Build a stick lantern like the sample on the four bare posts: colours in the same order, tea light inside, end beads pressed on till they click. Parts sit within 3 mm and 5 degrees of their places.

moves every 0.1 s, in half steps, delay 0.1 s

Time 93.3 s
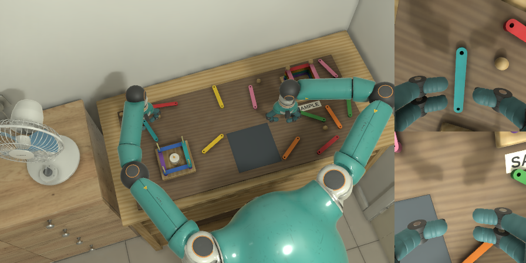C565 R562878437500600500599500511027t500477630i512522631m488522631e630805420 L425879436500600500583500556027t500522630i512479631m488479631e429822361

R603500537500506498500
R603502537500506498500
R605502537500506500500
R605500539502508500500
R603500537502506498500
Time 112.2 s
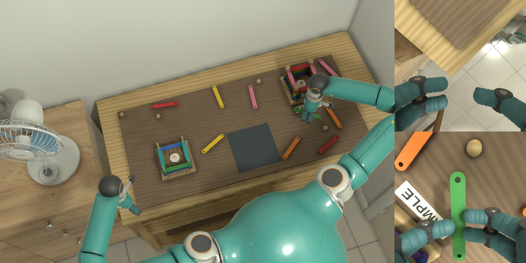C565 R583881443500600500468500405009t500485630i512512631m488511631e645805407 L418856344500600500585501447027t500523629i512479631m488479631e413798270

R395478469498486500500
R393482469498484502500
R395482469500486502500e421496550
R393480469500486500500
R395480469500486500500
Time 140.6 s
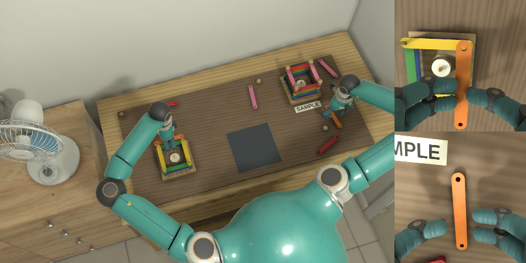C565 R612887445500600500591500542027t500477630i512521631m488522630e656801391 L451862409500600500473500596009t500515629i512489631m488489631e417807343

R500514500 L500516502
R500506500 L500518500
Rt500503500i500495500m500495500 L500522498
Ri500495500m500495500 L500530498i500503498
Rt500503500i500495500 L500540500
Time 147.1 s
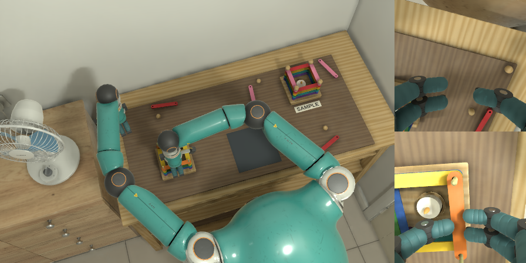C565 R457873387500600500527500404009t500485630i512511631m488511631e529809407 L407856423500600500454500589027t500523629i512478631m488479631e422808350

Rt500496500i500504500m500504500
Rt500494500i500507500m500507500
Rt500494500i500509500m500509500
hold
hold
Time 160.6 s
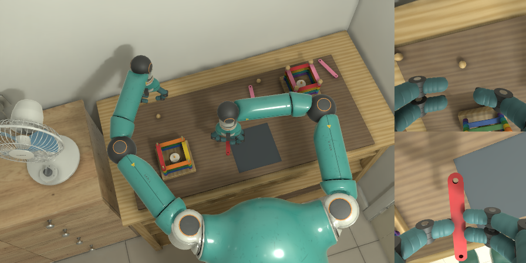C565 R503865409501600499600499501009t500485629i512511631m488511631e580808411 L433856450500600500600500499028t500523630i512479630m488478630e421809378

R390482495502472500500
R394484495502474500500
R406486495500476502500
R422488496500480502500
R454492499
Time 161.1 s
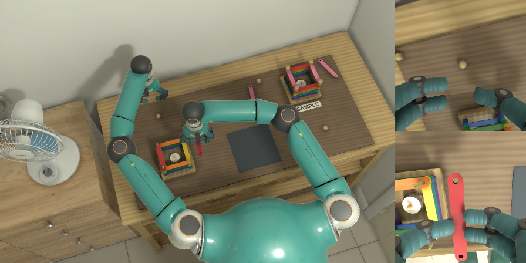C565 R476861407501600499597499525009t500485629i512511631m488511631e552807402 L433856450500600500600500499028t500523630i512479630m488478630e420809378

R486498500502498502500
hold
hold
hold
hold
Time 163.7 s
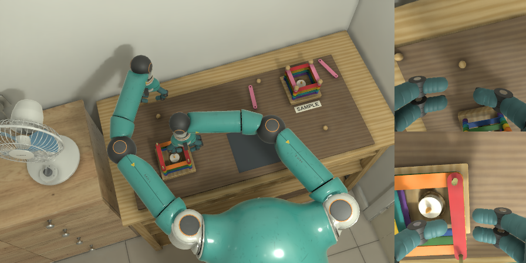C565 R466871403500600500596500528027t500477629i512521631m488521631e540813396 L433856450500600500600500499028t500523630i512479630m488478630e420809378

R504474502
R520478511
R541490523 L502502500
R565494540500496500500 L518506503
R586492554 L536510507
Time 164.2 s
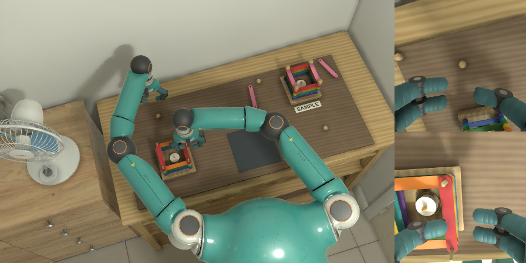C565 R470867405500600500596500528027t500477629i512522631m488521631e545811399 L433856450500600500600500499028t500523630i512479630m488478630e420809378

R596492557498496500500 L556514510
R596492555498496498500 L568520512
R596490557500494498500 L578524514
R596490557 L582524516
R596492557500496500500 L584524516
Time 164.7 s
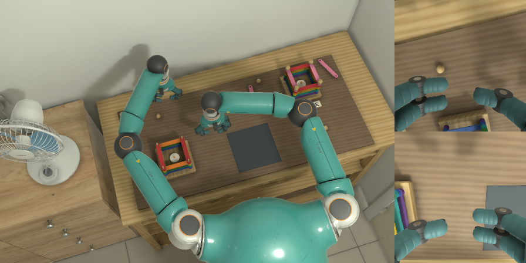C565 R494865420500600500595500532027t500477629i512522631m488522631e568809409 L448860453500600500600500499028t500523630i512479630m488478630e426811383

R596492557500494500500 L584524516
R594490557 L584524514
R594490557500496498500 L584524514
R596490557500496498500 L584526514
R594492557500496500500 L582524514
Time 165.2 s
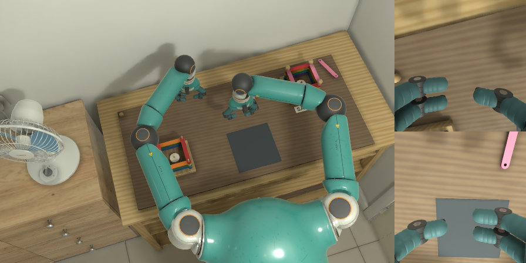C565 R517862434500600500594500535027t500477629i512522631m488522631e591809412 L469866457500600500600500499028t500523630i512479630m488478630e439814390

R596492557500496500500 L584524516
R596492557500494498500 L584524516
R596490557 L584526514
R596490557500496500500 L582526514
R596492557500496500500 L578524514
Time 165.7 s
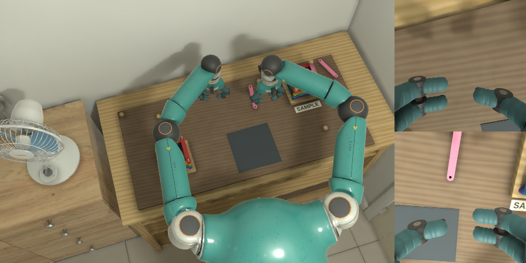C565 R543860450500600500592500540027t500477629i512522631m488522631e607809410 L491873461500600500600500499028t500523630i512479630m488478630e456818397

R596492559500496500500 L572520512
R596490557500494500500 L554516508
R594490557 L536510505500498500500
R594490555502496498500 L516506504
R592492553502496498500
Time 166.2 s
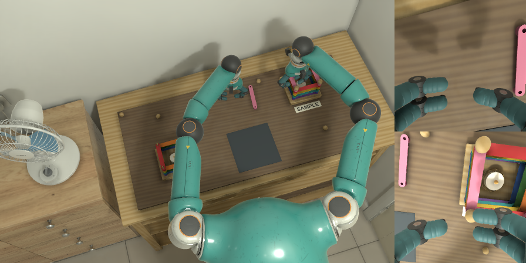C565 R571857467499600499590501543027t500477629i512522631m488522631e615810408 L510878464500600500600500500028t500523630i512479630m488478630e475821398

R571494542502496498500
R545494529 L500500500
R520496513
hold
R500500500
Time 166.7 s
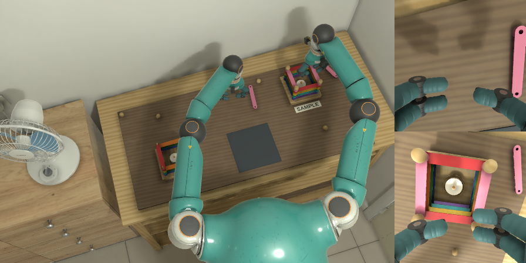C565 R587856476500600500589500546027t500477629i512522631m488522631e614809408 L511879464500600500600500500028t500523630i512479630m488478630e476821398

hold
hold
B500497502
B501492504
B501486507
B502481509
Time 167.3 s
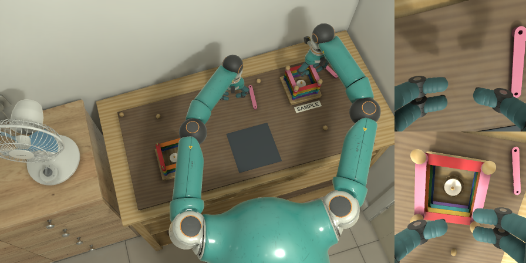C565 R587855477500600500589499546027t500477629i512522631m488522631e615809409 L512878464500600500600500501028t500523630i512479630m488478630e477821398

B502476512
B503472514
L500500500 B503469516
B504466517
B504464518
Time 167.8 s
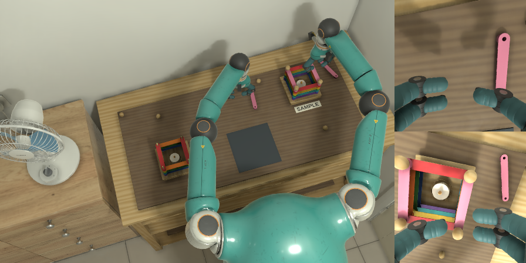C565 R593856483500600500586500551027t500477629i512522631m488522631e623809415 L518879466500600500600500506028t500523630i512479630m488478630e485821399

B504463518
B503464518
B503465518
B504467517
B504470515
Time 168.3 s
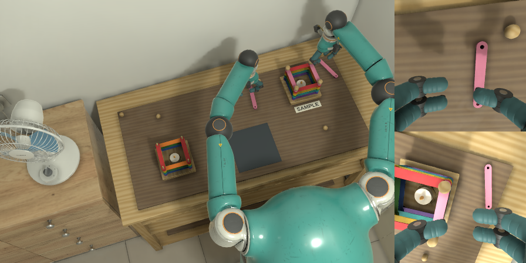C565 R600856491500600500583500556027t500477629i512522631m488522631e635809426 L526879470500600500599500513028t500523630i512479630m488478630e498821400

B503474513
B502478511
B501482509
B501488506
B501494503
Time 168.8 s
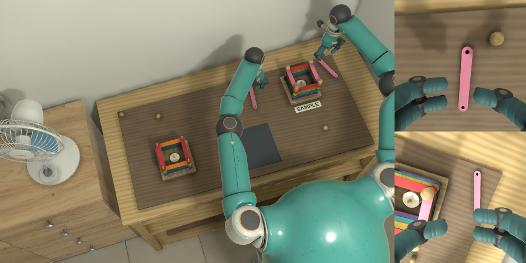C565 R603856497500600500580500560027t500477629i512522631m488522631e642809434 L530879472500600500599500517028t500523630i512479630m488478630e506821401

hold
hold
hold
hold
hold
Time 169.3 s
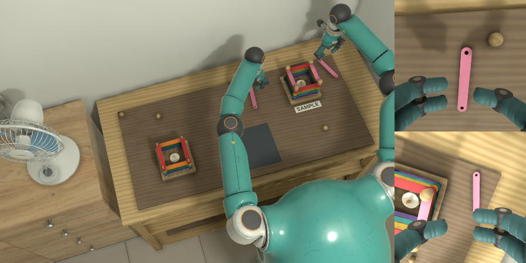C565 R604856497500600500580500560027t500477629i512522631m488522631e643809435 L531879472500600500599500517028t500523630i512479630m488478630e507821402

hold
hold
L510530490500502500500
L518558483
L512556488
L504534496t500494500i500504500m500504500
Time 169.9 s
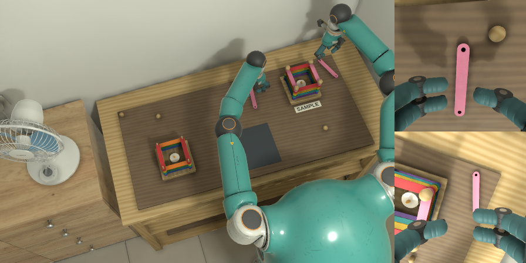C565 R604856498500600500580500560027t500477629i512522631m488522631e643809435 L533885471500600500599500516028t500523630i512479630m488478630e505824401

L502516500m500505500
L500510500t500494500i500505501
L500504500i500505500m500505500
Lt500498500i500505500m500505500
Lt500498500i500505500
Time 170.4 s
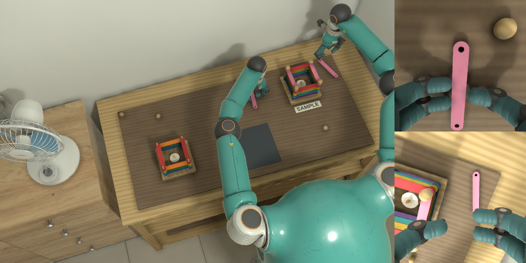C565 R604856498500600500580500560027t500477629i512522631m488522631e643809435 L533890470500600499599500516016t500517630i512483631m488483630e505827401

Lt500497500i500505500m500505500
Lt500501500i500505500m500505500
Lt500500499i500501499m500501500
Lt500497498i500502499m500501499
Li500500499
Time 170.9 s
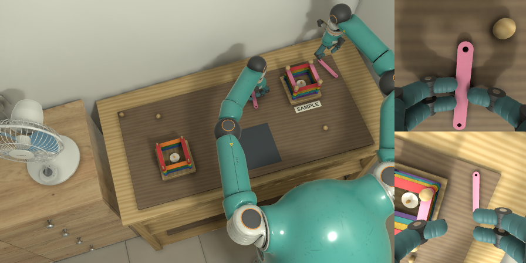C565 R604856498500600500580500560027t500477629i512522631m488522631e643809435 L533890470500600500599500516010t500516630i512489631m488489631e505827401

Lt500496498i500502499m500501499
Lt500497499
R506514506 L500498500i500503499m500502499
R517538518 L500490500
R527566527 L494478496502498500500
R533586531 L484464486502490500500
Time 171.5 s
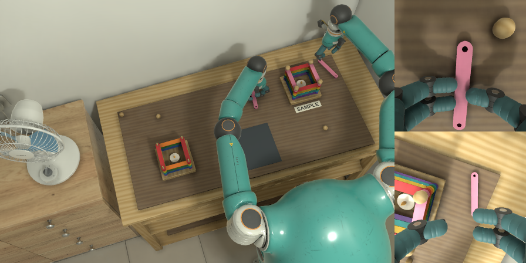C565 R605859499500600500580500560027t500477629i512522631m488522631e642811435 L533889470500600500599500516009t500515629i512489630m488488630e505827401

R529588527 L465456475500480500500
R521576519 L449450461500470498500
R512550512 L437454452500464498500
R504522504 L432466448498462500500
L434476448498462500500
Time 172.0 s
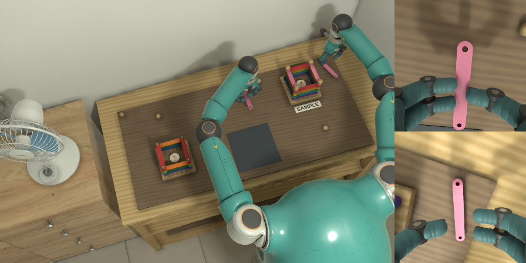C565 R612879505500600500580500560027t500477629i512522631m488522631e640821436 L523878462500600501593500536009t500515629i512489630m488488630e487820396

L437478450498462500500
L434478448500462500500
L434480448500462500500
L435480450498462500500
L435480450498462500500
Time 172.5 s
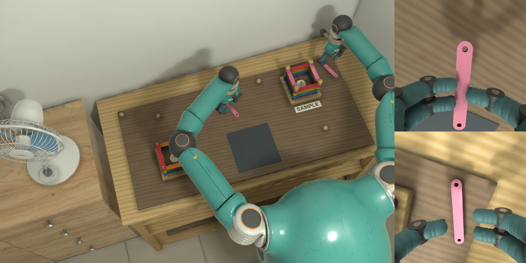C565 R612880505500600500580500560027t500477629i512522631m488522631e641821436 L507872449500600501577500564009t500515629i512489630m488488630e467816384

L437480450500462500500
L434478448500462500500
L434478448498462500500
L435480450498462500500
L435480450500462500500e464480439
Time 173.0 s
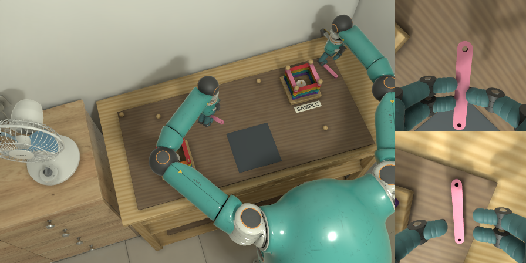C565 R612880505500600500580500560027t500477629i512522631m488522631e641821436 L488866434500600500546500589009t500515629i512489630m488488630e453812368

L434480448500462500500e466480433
L436482448500464500500e472480435
L434484448498462500500
L435488450498462500500
L435492450500462500500
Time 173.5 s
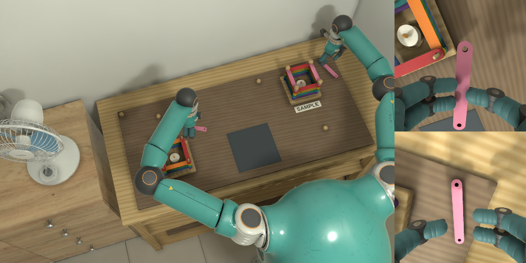C565 R612880505500600500580500560027t500477629i512522631m488522631e641822436 L472862421500600500516500599009t500515629i512489630m488488630e444807350

L432494448500462500500
L434496448500462500500
L445498456500468500500
L461498469498478500500
L477498483498486500500
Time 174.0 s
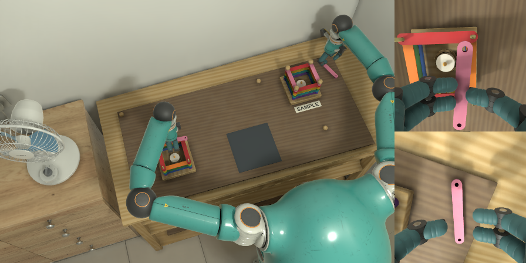C565 R612880505500600500580500560027t500477629i512522631m488522631e641821436 L453860406500600500478500598009t500515629i512489630m488488630e440805333

L490500494
Lt500498500i500504498
L500500500
hold
R502516492 L500502512
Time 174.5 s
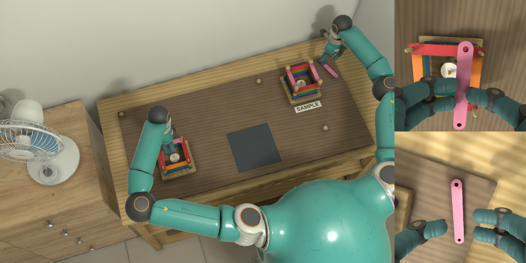C565 R612880505500600500580500560027t500477629i512522631m488522631e641821436 L450860404500600500472501596009t500515630i512489630m488488630e440805331

R505544480 L503508532502498500500
R507556480500502500500 L503514538t500496498m500502500
R506544490 L503516526
R500524496t500507500i500495500m500495500 L500514512
R498514498 L500516502
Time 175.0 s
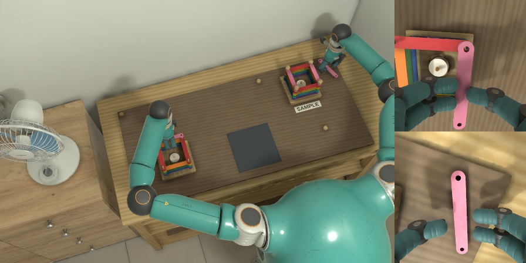C565 R613889502500600500580500559027t500477629i512522631m488522631e647825435 L451862410500600500471500596009t500515630i512490630m488489630e440807336

R500508500i500495500m500495500 L500520500
Rt500503500i500495500m500495500 L500524500
Ri500495500m500495500 L500524500t500498499i500502499m500501500
Rt500502500i500495500m500495500 L500514500t500501500i500501500m500499500
Rt500503500i500495500m500495500 L500506500t500502500i500498500m500498500
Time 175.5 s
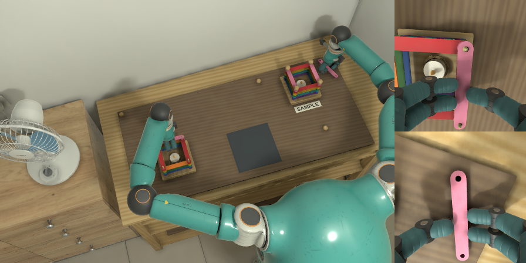C565 R613891502500600500580500559013t500484630i512515631m488515631e646826435 L451868411500600500471500596009t500515631i512490630m488489630e440808337

Rt500499500i500495500m500495500 Lt500503500i500497500m500497500
Rt500501499i500498499m500498499 Lt500504500i500495500m500495500
Rt500502498 Lt500507499i500491500m500492500
Rt500505497i500498498m500498498 Lt500505499i500492500m500492500
Rt500505498 Li500494500
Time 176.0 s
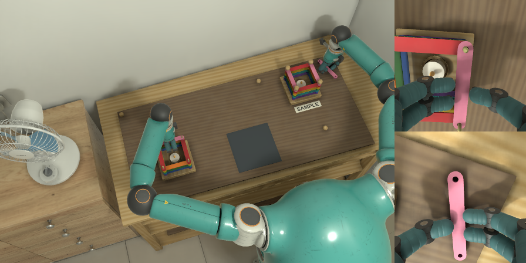C565 R613891502500600500580500559010t500484630i512511631m488511631e646826435 L451868411500600500471500596018t500520630i512485630m488484630e440808337

hold
hold
R500496500 L500490500i500499500
R500488500 L500476500
R498472498 L508470516
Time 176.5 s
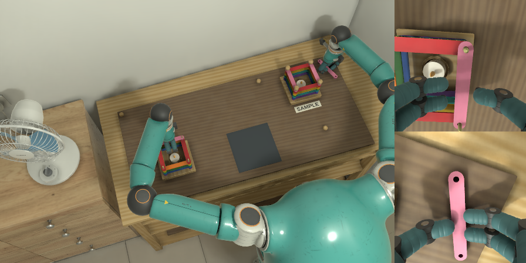C565 R613891502500600500580500559009t500485629i512512631m488512631e646826435 L451868411500600500471500596027t500523630i512479630m488479630e440808337

R494460494500502500500 L517476536500502500500
R490436490500506500500 L530480563500504500500e518500568
R484412484498508500500 L538478585500506500500t500501500i500498500m500498500e528500587
R475398475498512500500 L545474597500506502500e543502601
R467402465498516500500 L545476597500506502500e547502601
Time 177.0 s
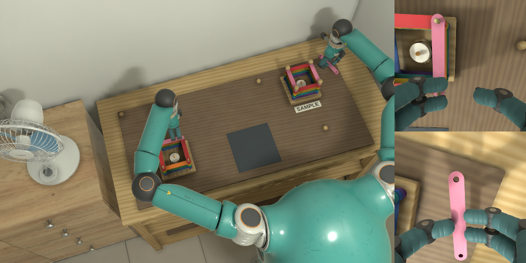C565 R611876500500600500582500557009t500485629i512512631m488512631e648819435 L456861423500600500474500597028t500523630i512478630m488478630e444808349

R453416451500520500500 L536478583500504500500e546498583
R440436438500526502500 L526484557500504500500
R430466426500532500500 L515494530
R426486422498534500500
R422498420498536502500 L500500502
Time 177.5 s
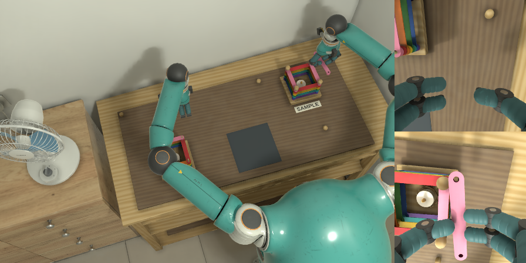C565 R599857488500600501591500541009t500485629i512512631m488512631e650810433 L465856441500600499478501598030t500524630i512477630m488477630e454808369

R422500420498536502500
R422500418498536500500e476488503
R424500420498536500500
R424500418500538500500
R424500420500536500500
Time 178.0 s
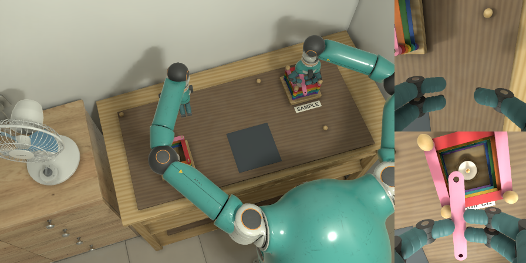C565 R577857464500600500600500506009t500485629i512512631m488512631e645808434 L465856442500600500478500598030t500524630i512477630m488477630e454808369

R424502420498536502500
R424502420498536502500
R424504420498536500500
R424504420500536500500
R424504418500536500500
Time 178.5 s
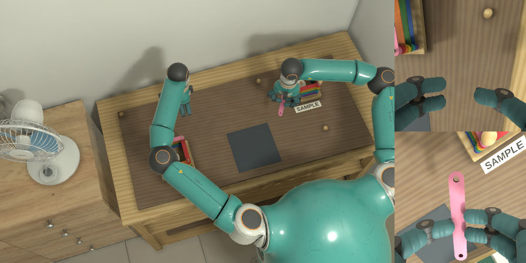C565 R556857442500600500596500473009t500485629i512512631m488512631e630807435 L465856442500600500478500598030t500524630i512477630m488477630e454808369

R424502420500536502500
R424504418498536502500e420486484
R424504420498536500500
R424504420500536500500
R424504420500536500500
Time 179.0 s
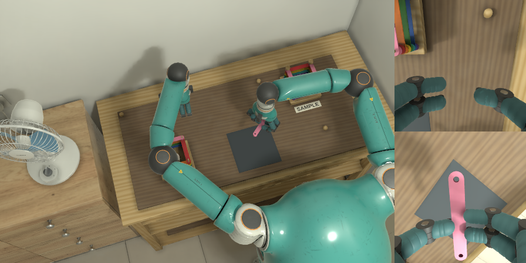C565 R536858420500600500582500443009t500485629i512512631m488512631e609804432 L465856442500600500478500598030t500524630i512477630m488477630e454808369

R426504420500536502500
R424504420500536502500
R424502420500536500500
R424504420498536500500
R440504436498528502500
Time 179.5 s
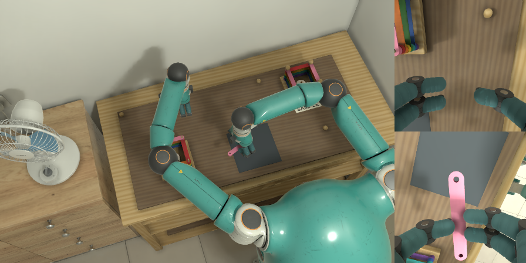C565 R515859398501600500559500419009t500485629i512512631m488512631e586802421 L465856442500600500478500598030t500524630i512477630m488477630e454808369

R463502459500518502500
R481500481
R494500494500502502500
hold
hold
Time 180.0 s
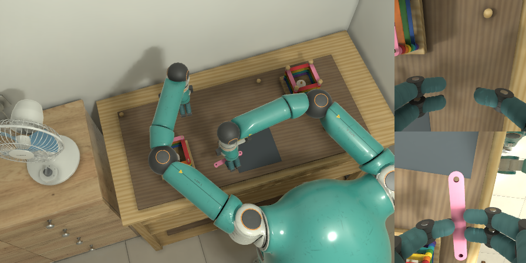C565 R506860388500600500546500411009t500485629i512512631m488512631e576802413 L465856442500600500478500598030t500524630i512477630m488477630e454808369

hold
B500503499
B499508497
R498500500 B499513494
B498517492
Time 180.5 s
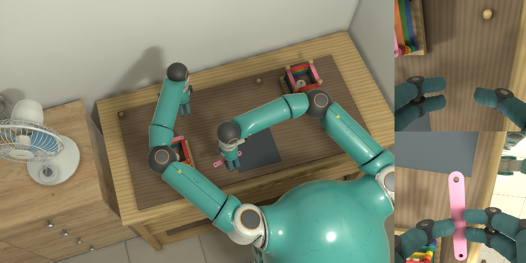C565 R505860388499600500545500411009t500485629i512512631m488512631e576802413 L464856442500600500478500598030t500524630i512477630m488477630e453808369

B498522491
B498526489
B498529488
R498500500500502498500 B497531487
B497534486
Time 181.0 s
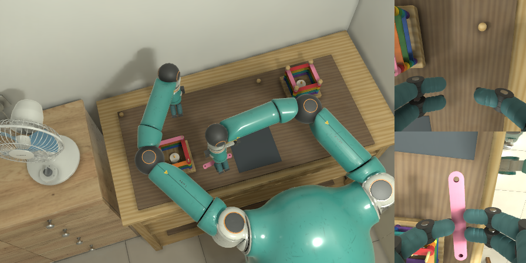C565 R495860386499600500542500409009t500485629i512512631m488512631e568802408 L456856441500600500482500598030t500524630i512477630m488477630e444808369

B497536484
B497537484
B497537484
B497537484
B496537484
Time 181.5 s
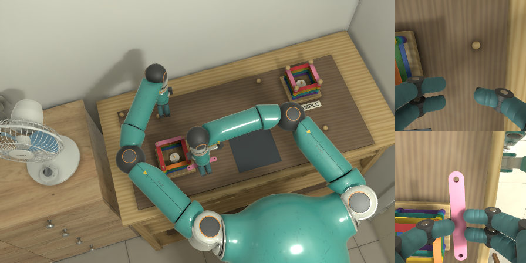C565 R480860384500600500536500407009t500485629i512512631m488512631e555802402 L445856441500600500488500599030t500524630i512477630m488477630e429808370

B496536485
B497534486
B498531487
B498528488
B498524489
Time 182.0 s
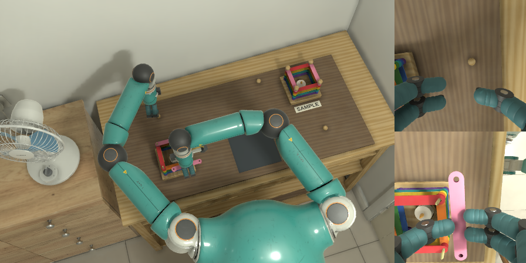C565 R467860382500600500531500405009t500485629i512512631m488512631e542802396 L435856442500600500494500600030t500524630i512477630m488477630e414808371

B498520491
B498516493
B499512495
B500507497
hold
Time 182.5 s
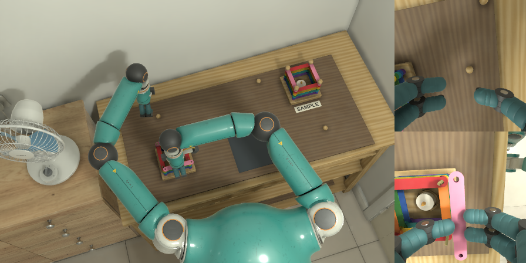C565 R460860382500600500528500404009t500485629i512512631m488512631e534802393 L430856442500600500496500600030t500524630i512477630m488477630e406808372

hold
hold
hold
hold
hold
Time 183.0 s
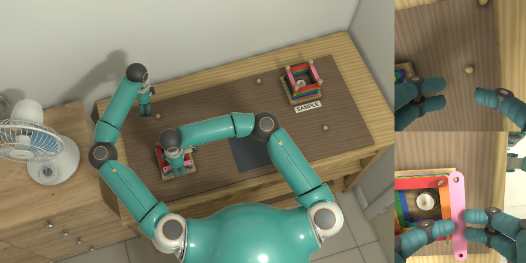C565 R460860382500600500528500404009t500485629i512512631m488512631e534802393 L430856442500600500496500600030t500524630i512477630m488477630e406808373

L500500500
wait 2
R488510516
R479518531
R483518527500498500500
R492514514
R498514504
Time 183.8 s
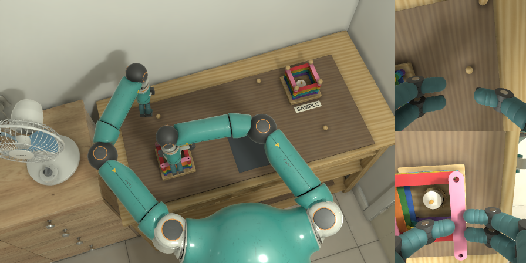C565 R457862386500600499528499404009t500485629i512512631m488512631e532804392 L430856442500600500496500600030t500524630i512477630m488477630e406808373

R500518500
R500522500
R500526500t500503499
R500518500t500501500i500499500m500499500
R500510500t500499500i500501500m500501500
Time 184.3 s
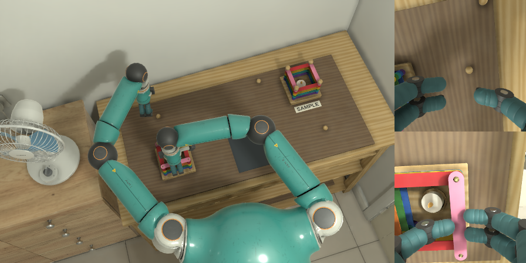C565 R457868387500600500529500404009t500485630i512512631m488512631e531807393 L430856442500600500496500600030t500524630i512477630m488477630e406808373

Rt500498500i500503500m500503500
Rt500496500i500504500m500504500
Rt500493500i500508500m500508500
Ri500508500m500508500
hold
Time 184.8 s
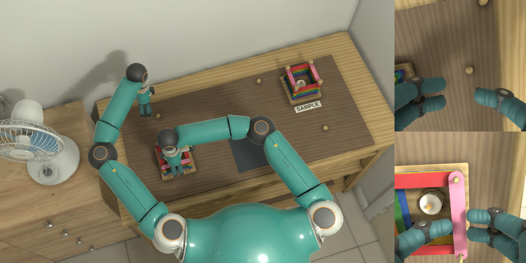C565 R457869387500600500529500404017t500481630i512516631m488516631e531808393 L430856442500600500496500600030t500524630i512477630m488477630e406808373

hold
hold
R500484500 L506526508
R502472500 L512554516
R520476507 L519582523
